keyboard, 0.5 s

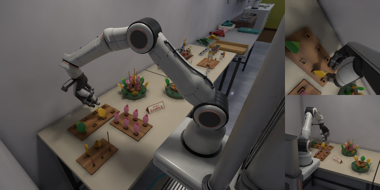R -291 587 760, 60 80 4, -71 51 48, 20, tips 21 46 177, 34 87 178, 8 87 178, -14 57 94, -30 55 85. Base. Camera 698, 0 57 82, 100 1 0

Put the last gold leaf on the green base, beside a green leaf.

> d2 f1 w2
